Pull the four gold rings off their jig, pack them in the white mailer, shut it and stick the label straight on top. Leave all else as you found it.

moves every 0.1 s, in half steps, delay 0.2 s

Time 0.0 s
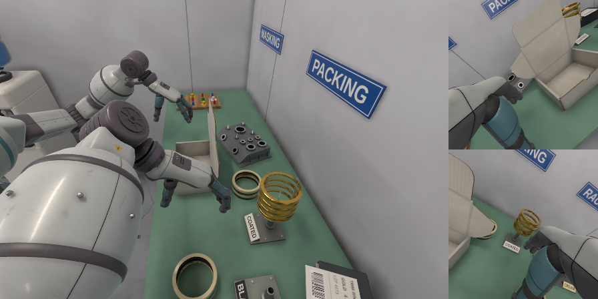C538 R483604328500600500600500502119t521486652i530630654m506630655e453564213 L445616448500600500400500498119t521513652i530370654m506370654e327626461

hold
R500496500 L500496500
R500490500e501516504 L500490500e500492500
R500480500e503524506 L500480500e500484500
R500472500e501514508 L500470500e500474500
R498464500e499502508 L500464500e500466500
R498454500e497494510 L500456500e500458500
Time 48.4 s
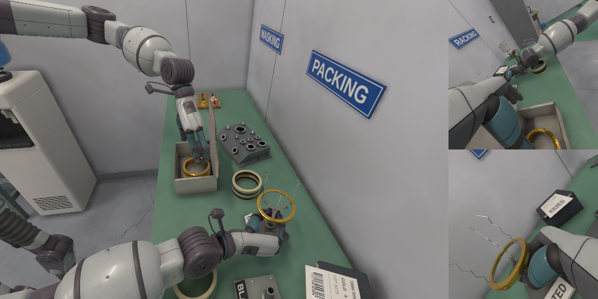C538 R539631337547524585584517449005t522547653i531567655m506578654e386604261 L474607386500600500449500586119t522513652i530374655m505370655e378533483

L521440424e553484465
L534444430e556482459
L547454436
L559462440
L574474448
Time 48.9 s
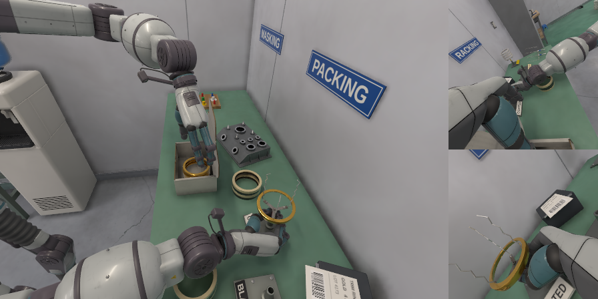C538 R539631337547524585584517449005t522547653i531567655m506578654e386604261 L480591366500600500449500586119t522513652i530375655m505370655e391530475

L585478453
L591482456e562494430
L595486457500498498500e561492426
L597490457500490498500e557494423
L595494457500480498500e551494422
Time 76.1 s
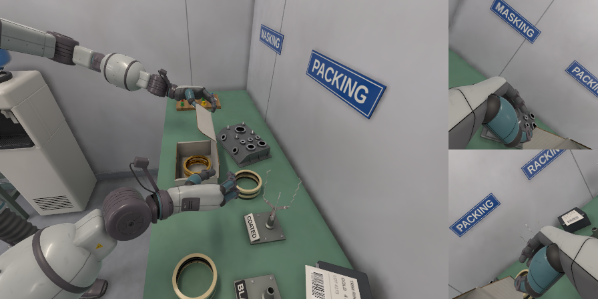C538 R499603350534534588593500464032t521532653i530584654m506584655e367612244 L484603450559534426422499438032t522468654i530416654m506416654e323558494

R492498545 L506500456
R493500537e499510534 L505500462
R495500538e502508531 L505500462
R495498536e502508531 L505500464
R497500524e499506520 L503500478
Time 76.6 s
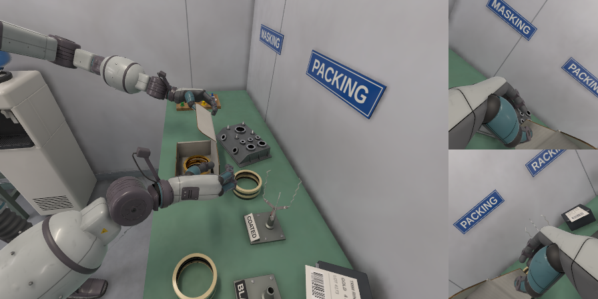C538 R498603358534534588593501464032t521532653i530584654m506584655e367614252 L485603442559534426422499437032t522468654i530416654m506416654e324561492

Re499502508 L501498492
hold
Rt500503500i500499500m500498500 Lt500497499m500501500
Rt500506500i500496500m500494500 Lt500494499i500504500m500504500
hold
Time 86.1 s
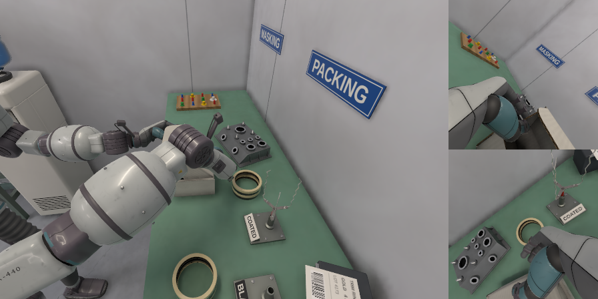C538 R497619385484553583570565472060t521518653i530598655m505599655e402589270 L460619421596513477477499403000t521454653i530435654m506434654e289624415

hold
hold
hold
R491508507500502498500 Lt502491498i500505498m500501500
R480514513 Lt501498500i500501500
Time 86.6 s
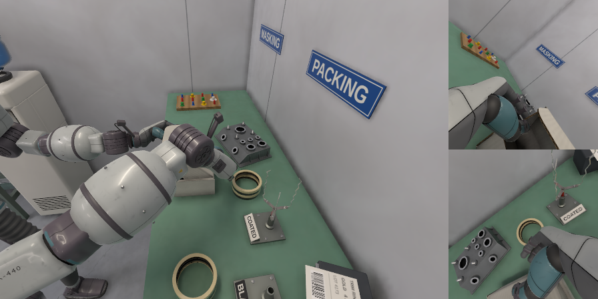C538 R497618385484553583570565472060t521518653i530598655m505599655e403589270 L460619421596513477477499403000t521454653i530435654m506434655e289624415

R476518515499502496500 Lt500501500i500499500m500499500
R480514511499504496500
R481516507 Li500499500m500499500
R483514504 Lt500501500i500499500m500498500
L496500499t500504500i500496500m500496500
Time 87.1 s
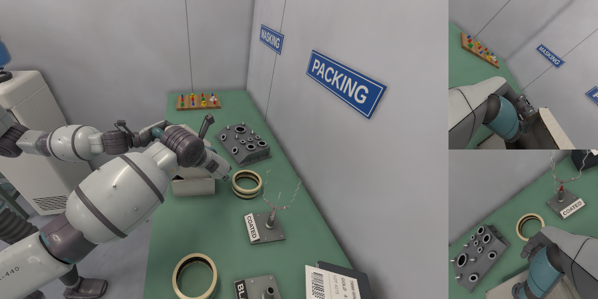C538 R493622388488554583571563469060t521518653i530598655m505599655e400593270 L460620421596513477477499403003t521456653i530433654m506433655e289624415

R496506501 L486500498t500508500i500489500m500490500
Rt498500500 L468502496t500506500i500489500m500491500
L450502493t500503500i500493500e449490491
L443498492t500499500
Rt497501499 L443492488t500497500i500500501m500502500
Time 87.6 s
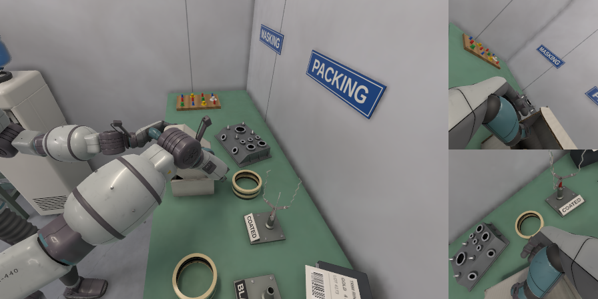C538 R491623388488554583571564469061t523517654i530598655m505599655e398594270 L456620420596513477477499403020t521463653i530422654m506423655e286623414

L443476474t500496500i500503501
L443458458t500498500i500499500m500501500e447482487
Rt497501500 L451444447t501494499i500503499m500503499e459484492
L464436440500502500500t500499500m500501500
L485432435500506500500t501496499i500506499m500502499
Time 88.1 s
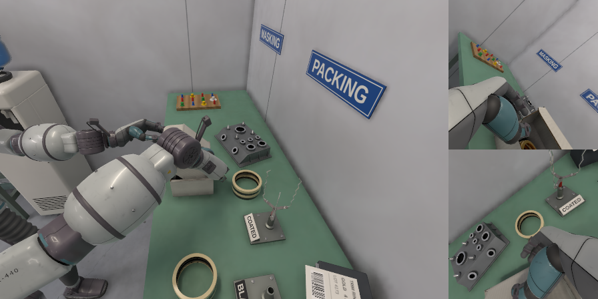C538 R491623388488554583571563469061t522517653i530598655m505599655e398594270 L440613413596514477477499403016t521460653i530422655m506424655e271619410

L503428434500508498500t500502500i500501500m500499500e519506507
L515428433500508498500t500502501e539512511
L522430432500510498500i500498501e551518509
L530438433498510498500e560522502
Rt498501500 L537448437498508498500e568524491
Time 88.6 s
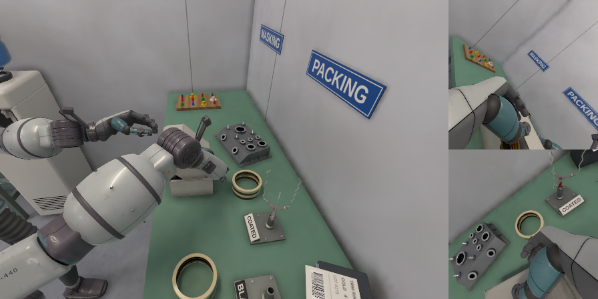C538 R491623388488554583571563469061t521517653i530598655m505599655e398594270 L438595396595513473472499404013t522459653i530425654m506425654e272619410

R500498500500500498500 L550466444e577526481
Rt498502500 L559490454e580522491
L542500472e556512506
Rt499501500
hold
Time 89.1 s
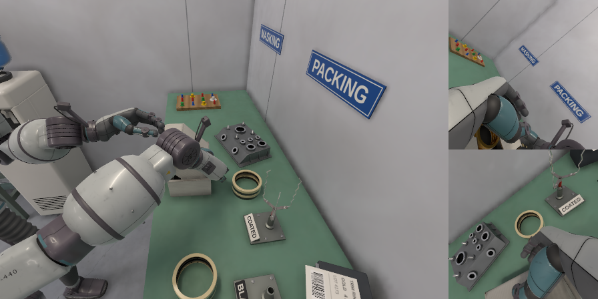C538 R491623388488554583571563469060t520518653i530598655m505599655e398594270 L450586381594512468468499405014t522459654i530425655m506425654e290626407

hold
hold
hold
hold
Rt500499500 L502500500
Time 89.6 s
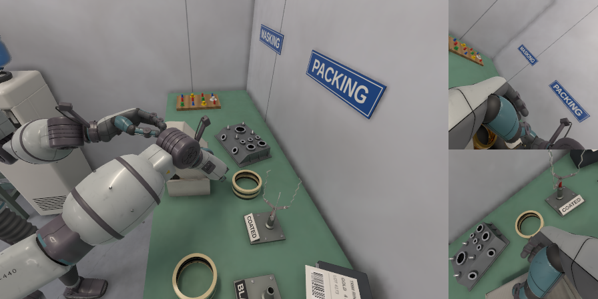C538 R491623388488554583571563469060t520518653i530598655m505599655e398594270 L451585381594512468468499405014t522459654i530425655m506425654e293626408

Rt501499500
hold
hold
hold
L496524501500502500500
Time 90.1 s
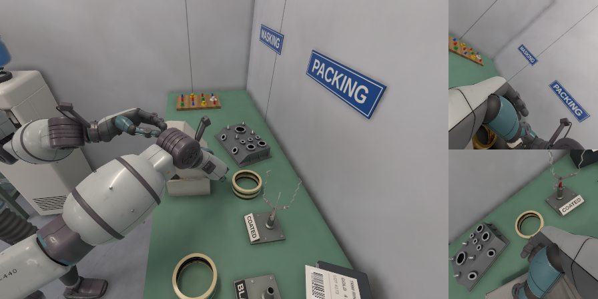C538 R491623388488554583571563469060t521518653i530598655m505599655e398594270 L451585381594512468468499405014t522459654i530425655m506425654e294626408

L492548503500504500500
L492554503e465492503
L494544501e474494498
L494540499e479496493
L494542499
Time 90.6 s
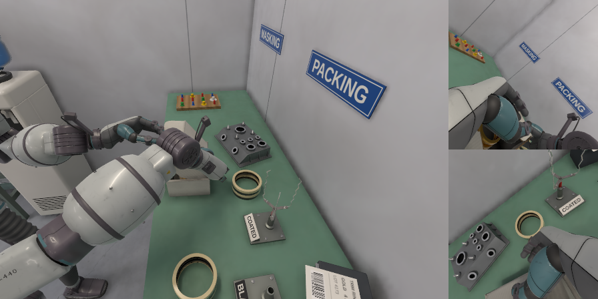C538 R491623388488554583571563469060t522518653i530598655m505599655e398594270 L450594381593512466466499406014t522459654i530425655m506425654e288625408

L496542499
L500538500m499500501e493496507
L506540501e502498514
L516538502e509502509
L522536503e520502515
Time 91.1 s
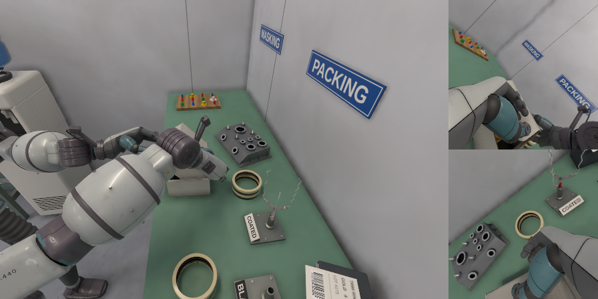C538 R491623388488554583571563470060t521518653i530598655m505599655e398594270 L449604381594512467466499406014t522459654i530425655m506425654e284624407

L526530502e526504516
L530526504m500498501
Rt500501500i500499500 L532524504m500497501
R498502500499498496500i499500500m500498500 L520516503
R496504499497498492500i499500500 L506514501
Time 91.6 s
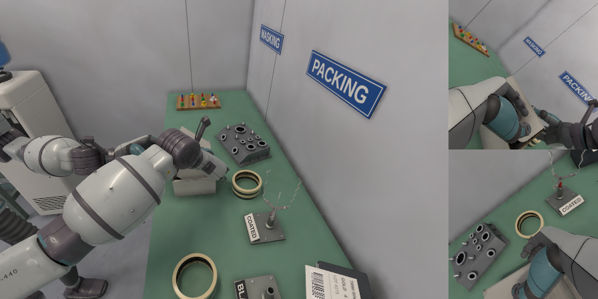C538 R491623388488554583571563469061t521518653i530598655m506599655e398595270 L455612382594512467466499406013t522459654i530425655m506427654e288625409

R494506499497498490500t499500500 L496514499m499496501
R494506501497498490500m500498500 L496512499
R494508501497498490500i501500500m500498500 L496512499m500496501
R496508501497498490500t497501500 L498510500m500496501
R496508501t496501500m499498499 L500508500m500496501
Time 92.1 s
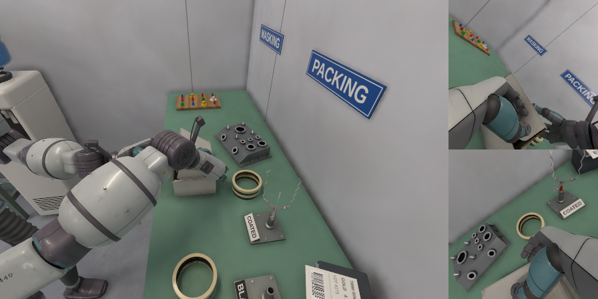C538 R491623388491556582577557470060t524518653i529598655m506599655e397595268 L456616382594512467466499406014t522459654i530425655m505426654e289625407

Rt495501500
hold
Rt494501499
Lm500496502
Rt493501499m500498500
R497510504498496500500 L500502500500496500500e501500494
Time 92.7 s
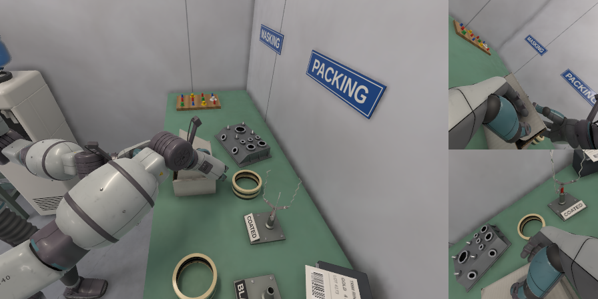C538 R490624388492556582579554470060t524518653i530598655m506598654e396596267 L455617381594512467467499406014t522459654i530425655m506425654e288625407

R497514506498494500500t492502500 L500504498500492500500
R497516506498494498500 L498508498
R495518503499496496500t492502500 L498512498m500497502
R494518503499498496500t491502499 L496510499
R494518503499498496500t491503499 L494506501
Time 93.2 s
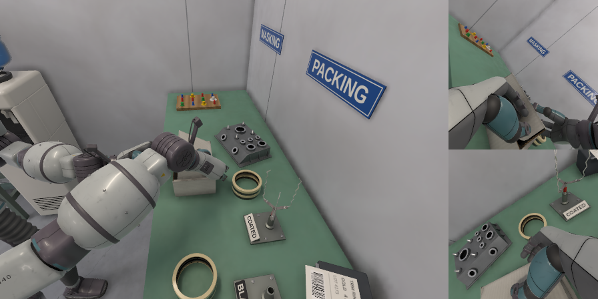C538 R490625389490556582580554473060t523517653i530598655m506597654e396595268 L454619381595512470470499405015t522459654i530425655m506423655e288626404

R495518503t491503499m499500500 L492504501m501499500
R495518503497498495500 L488498500
R495522503t492504499 L481488503503500506500
R496522501499500496500 L476476511504500513500m500501499
R496516499499500496500t495505499m500500499 L485464518506500517500m499502499e505492549
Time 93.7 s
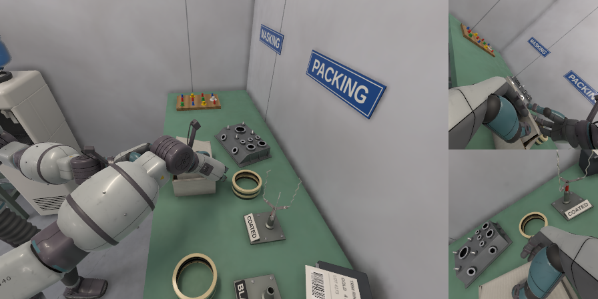C538 R490627389490557582582551474061t520516653i530598655m505598654e395596267 L452620381595513470470499405015t522459654i530425655m506422655e285625403

Rm501500500 L501462522505500519500e524494556
Rt497505500 L517470525506500517500e539498550
Rt498505500 L529484524504500515500
Rt500505500 L537502525504500513500
R502504498t500505500m499500500 L539512524503500508500
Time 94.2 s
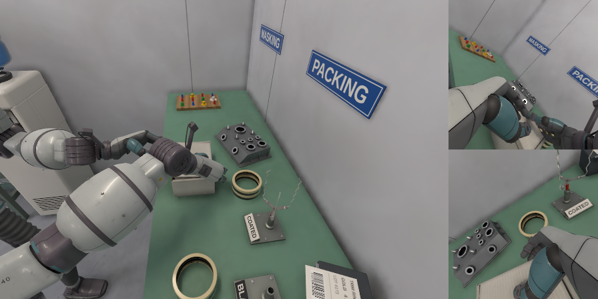C538 R489629389491557581583550474061t517517653i530598655m506598654e394597267 L451613386592528471470499405014t522459654i530425655m506424654e288623414

Rt501505500 L532524519
Rt501505500 L521530511502500502500e515500508
Rt502505500 L512530504
L506526501
Rt502504499 L502522500
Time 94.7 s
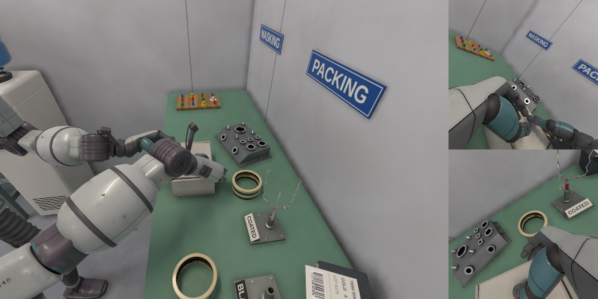C538 R489629389491558581583550474059t519518653i530598655m505598654e394598267 L459618391590534472470499405014t522459654i530425655m506424654e297624418

Rt501503499 L500520500
Rt501502499 L500512500
Rt501498500
Rt500496501
hold
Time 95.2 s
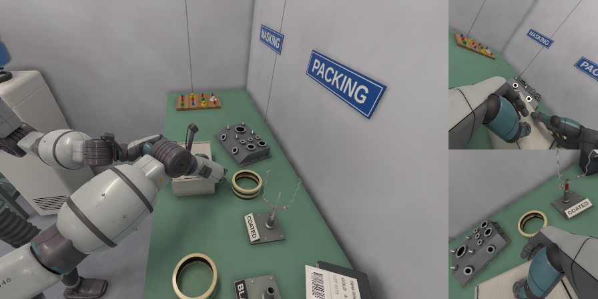C538 R489629389491558581583550474057t521521653i530598655m505598654e394598267 L459622391590534472470499405014t522459654i530425655m506425654e296624417

R500496500 L500498500
R505472495e514488490 L497476504e504496515
R512444488e521478483 L495452507502502502500t500501499i500499500m500499500e509492534
R515430480e521474481 L500452514509516507500t500505500i500495500m500496500e521474582
R510438473498500500500t500502500i500498500m500498500e517478478 L507470519518530515500t500506500i500494500m500494500e532452630
R507444452487502490500t500506500i500495500m500495500e514478460 L516482529524536517500e545432658
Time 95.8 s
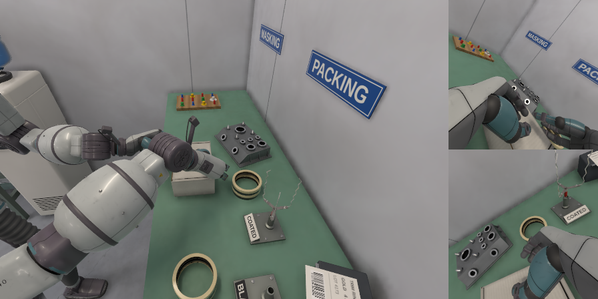C538 R491621387491558581583549474060t521518654i530598655m505598654e396595265 L459615392589535470468500405015t522460653i530424655m506424654e297624420

R504450430474502480500t500509500i500492500m500492500e512476443 L520486531526538518500e554414661
R500454413469502475500t500511500i500490500m500490500e509474435 L522488529528538518500e559398658
R497460407467502473500t500511500i500489500m500489500e503472432 L522486527528538518500
R497462405467502473500t500501500i500499500m500499500e502472432 L522486529526538520500
R499464407467504473500t501505498i500496499m500498499e501470434 L522486531526538520500
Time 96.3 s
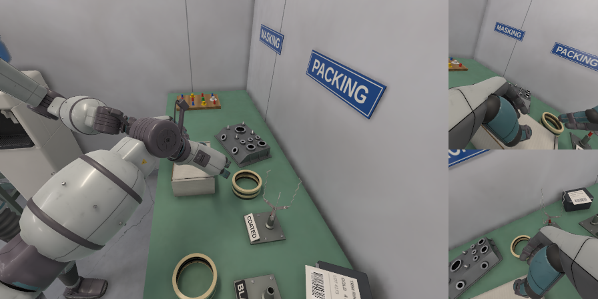C538 R492608370502572569588531464040t521528654i530588655m505588654e400589254 L462612398570556455439513422026t521465653i530419655m506418654e309606457

R503470409465504475500t500501500i500497500m500498500e501470437 L524488530526540520500
R508474412465502475500t500504500m500496500e500470443 L524486530526540520500
R518480416467502473500m500496501e499472449 L524488530526538520500
R525488421467504473500t500503500i500498500m500499500e498474455 L524488528526538518500
R533494426469504475500t500501500i500499500m500499500e499476464 L522490527526538518500
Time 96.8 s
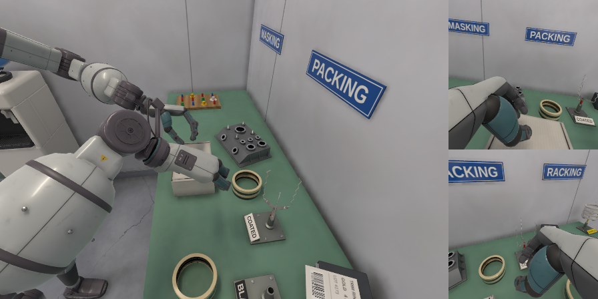C538 R494600345524586544590497457029t521533653i530582655m505583654e400582236 L467610404542577451414516452026t521465653i530419655m506418654e327572486

R540498429469502475500e500478468 L522488527524540514500
R550510432471504478500e500484474 L521492523523542507500
R557516437473504478500e500488484 L518494519520544501500
R567516441473502476500e503488492 L518492519518546499500
R571526443471502476500e504492499 L518494519518546499500
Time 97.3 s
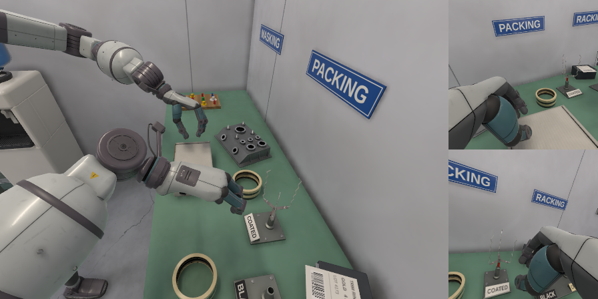C538 R505599324544588518585466459026t522535653i530581655m505582654e399576227 L471609411516590460401513489026t521465653i530419655m506418654e341550494

R574532446471504476500e507496507 L518496517519544497500
R578532448473504476500e510498514 L516498514519544497500
R580532449473502476500e510500518 L516496514519546497500
R580534449473502476500e511502524 L514496514518546499500
R578534446473504476500e514502528 L514496514518546499500
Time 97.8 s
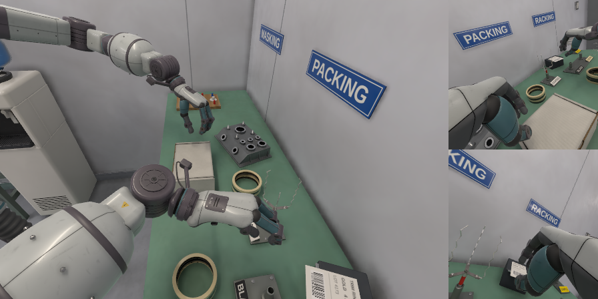C538 R525606308562578495574439470026t522535653i530581655m505582654e401573227 L475608415505596472406514532026t521465653i530419655m506418654e348544494

R572534449475504478500e516502532 L512500514518546499500
R545522468484502486500 L514500514521544497500
R518506490 L514496514521544497500
L512496514520544499500
L510498514518542499500
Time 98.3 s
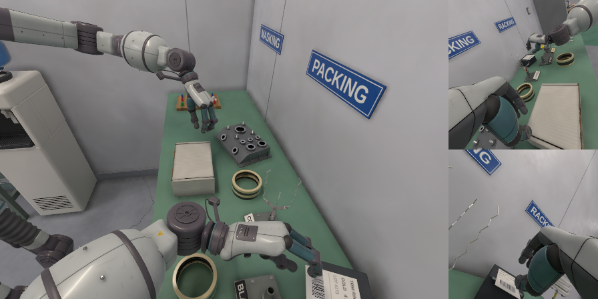C538 R543612296574564479562423482026t522535653i530581655m505582654e404574233 L479607420500599489428507569026t521465653i530419655m506418654e357546490

L507500509512528500500
hold
R500500500 L500500500
hold
hold
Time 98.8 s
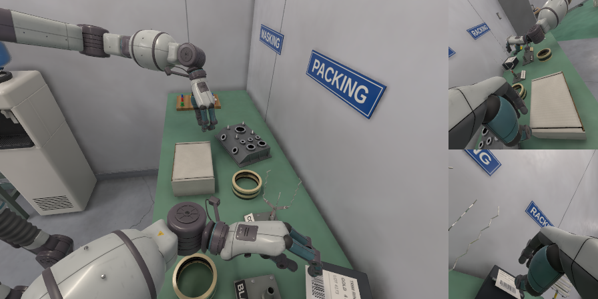C538 R542612296574564479561423482026t522535653i530581655m505582654e404574234 L481607423499600500448500585026t521465653i530419655m506418654e365548486

hold
L500502500
hold
hold
hold
R504526501
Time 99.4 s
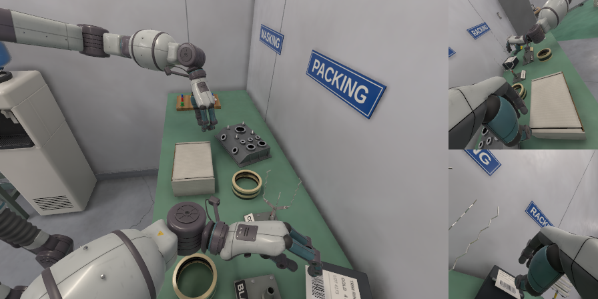C538 R542612296574564479561423482026t522535653i530581655m505582654e404574234 L481607423499600500447500585026t521465653i530419655m506418654e365548486

R506552499
R508566499 L500502500
R512556498e502514527
R516538498
R519522495
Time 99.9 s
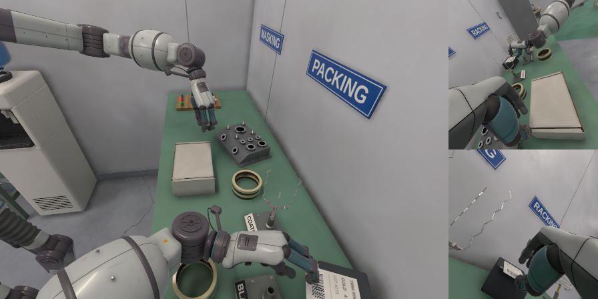C538 R544622296574564479562423482026t522535653i530581655m505582654e404577237 L480607423499600500447500585026t521465653i530419655m506418654e365548486

R523510493
R525504493
R517500494
hold
hold
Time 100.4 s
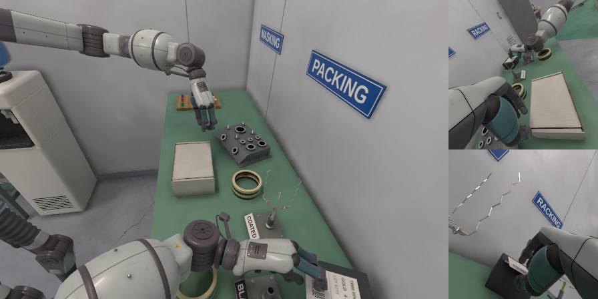C538 R550627294574564479561423482026t522535653i530581655m505582654e406578243 L480607423499600500447500585026t521465653i530419655m506418654e365548486

Rt500501500i500498500m500498500
Rt500505500i500495500m500495500
Ri500495500
Rt500505500i500495500m500495500
Rt500504500i500495500m500495500
Rt500504500i500495500m500495500
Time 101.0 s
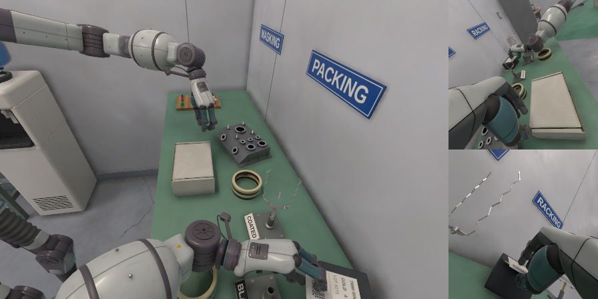C538 R550627294574564479561423482017t522539653i530576655m505577654e406577244 L480607423499600500447500585026t521465653i530419655m506418654e365548486

Rt500504500i500494500m500495500
Rt500505500i500494500m500495500
Rt499505500i500494500m500495500
Rt499505500i500495500m500495500
Rt500502499i500497499m500499500
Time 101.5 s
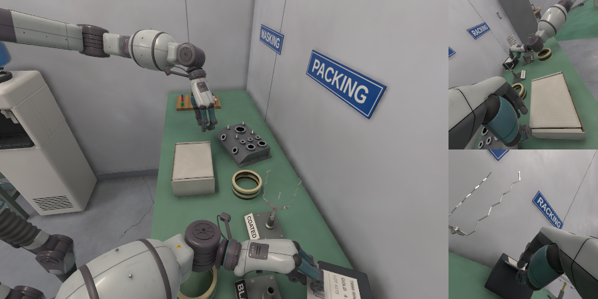C538 R550627294574564479561423482004t522545653i530568655m505569655e406577244 L480607423499600500447500585026t521465653i530419655m506418654e365548486

Rt501507498i499495498m501499499
Rt501511496i499493497m501498498
Rt501512496i499492497m500497498
Rt501512496i500490496m500495498
hold
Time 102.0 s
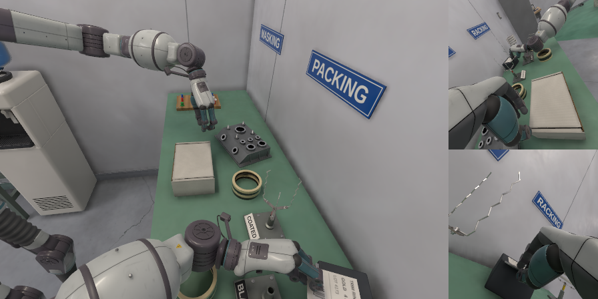C538 R550626294574564479561423482000t522547653i529567655m506568654e406577244 L480607423499600500447500585026t521465653i530419655m506418654e365548486

R500504500
hold
R500504500500500502500
hold
hold
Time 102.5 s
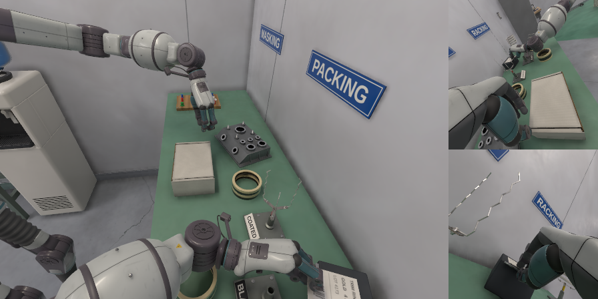C538 R550626294574564479561423482000t522547653i530566655m506568654e406577244 L480607423499600500447500585026t521465653i530419655m506418654e365548486

R496496501
R492486503
R485474506
R479462507
R477456505e498486471
R477456505e498482471
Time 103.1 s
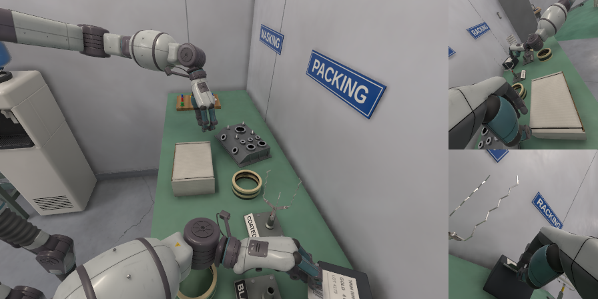C538 R549624295574564479562423482000t522549652i530565654m506566654e406577241 L481607423499600500447500585026t521465653i530419655m506418654e365548486

R475450507e497484467
R471442508e495486467
R466438511e495486467
R464436513e496484471
R455448522500498500500e493490475
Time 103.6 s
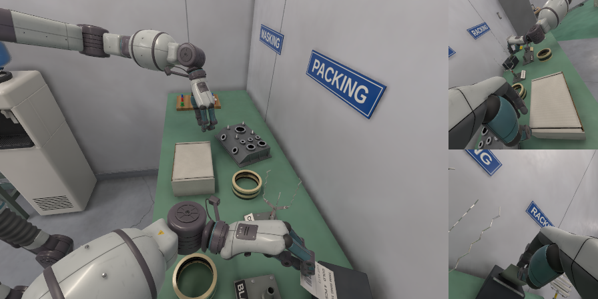C538 R541611297574564479562424482000t522549652i530565654m506566654e404574233 L480607423499600500447500585026t521465653i530419655m506418654e365548486

R445456533500496500500e491496477
R435468545500492500500e489500480
R426480554500490500500e486506484
R419484559500488500500e486510488
R416488563500488500500e487512492
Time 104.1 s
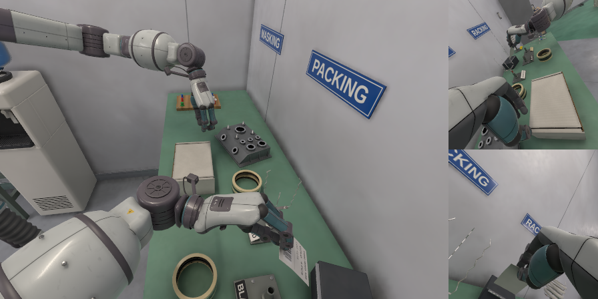C538 R528598304574564482562423484000t522549652i530565654m506566654e402571226 L480607423499600500447500585026t521465653i530419655m506418654e365548486

R418490563500488500500e490514499
R422492568500488500500e493514507
R426494570500490500500e498516514
R431494573500490500500e501516522
R437502576500490502500e504518529
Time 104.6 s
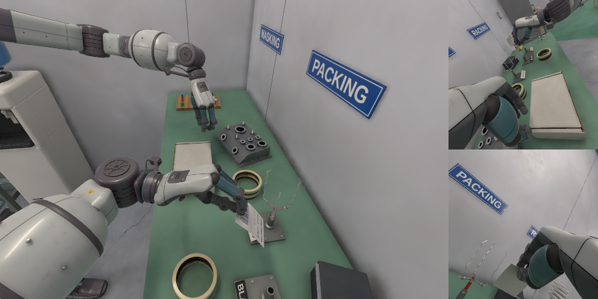C538 R507594321576564490564423491000t522549652i530565654m506566654e399575225 L480607423499600500447500585026t521465653i530419655m506418654e365548486

R445500577500490500500e505518537
R450504580500490500500t502509497e508520544
R454506580500492500500e509520550
R460508583500492500500e510520556
R464508586500492500500e510518562
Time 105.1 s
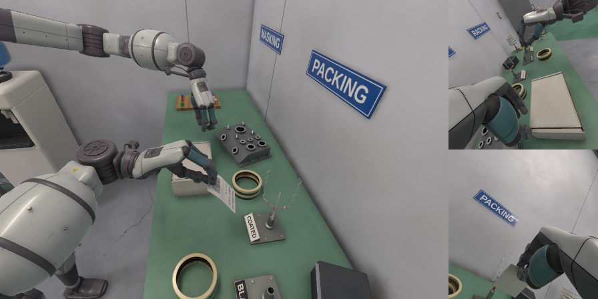C538 R491594342577564497564423497000t522549652i530565654m506566654e400579233 L480607423499600500447500585026t521465653i530419655m506418654e365548486

R467512588500492500500e511518566
R469512591500492500500e511518568
R471514591500492500500e508518570
R471512591500492500500e504514571
R469512591500492500500e502512571
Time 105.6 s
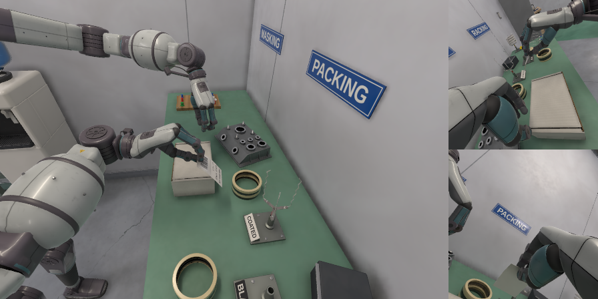C538 R481596365577564502564423502000t522549652i530565654m506566654e403584250 L480607423499600500447500585026t521465653i530419655m506418654e365548486

R469512591500492500500e502512571
R469514591500492502500e500512571
R472512585500492500500e499508566
R482504554
hold
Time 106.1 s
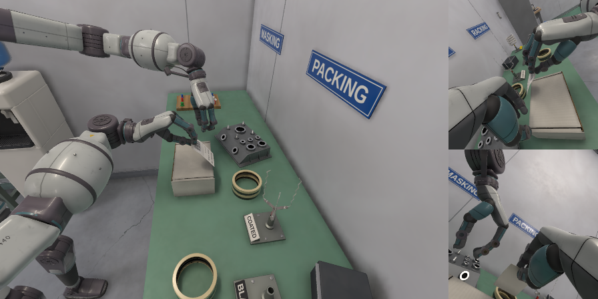C538 R474600390576564507564424506000t522549652i530565654m506566654e404588269 L480607423499600500447500585026t521465653i530419655m506418654e365548486

hold
hold
hold
hold
R494512501
